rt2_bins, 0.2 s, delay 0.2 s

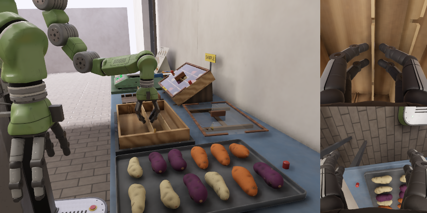R 275 -538 145, 0 0 -100, 0 100 0, 126, tips 18 -74 147, 18 74 147, -18 74 147, -18 -74 147. L 489 -17 42, -4 1 -100, 99 11 -4, 19, tips 19 17 147, 18 -17 146, -18 -17 147, -18 17 146. Base. Camera 489 -951 398, 6 95 -31, 100 -8 -4

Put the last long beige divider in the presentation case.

0 128 128 128 128 128 128 0 128 128 128 128 128 128 128 128 128 128 128 128 128 132 148 128 128 128 206 128 128 128 128 128 128 128 128 128 128 128 128 128 128 128
